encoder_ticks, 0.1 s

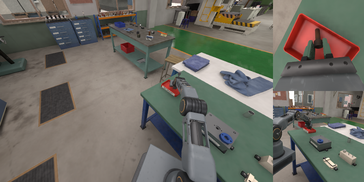R joints -15 69 45 0 29 0, 776 190 47, 59 16 -79, 26 -97 0, 26. Torso joints 507. Base. Camera 10 204 684, 60 32 -73, 47 -88 0
1880,2833,2559,2053,2375,2042,26,507,0,0,2048

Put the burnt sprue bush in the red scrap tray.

1879,2825,2603,2050,2342,2045,24,507,0,0,2048
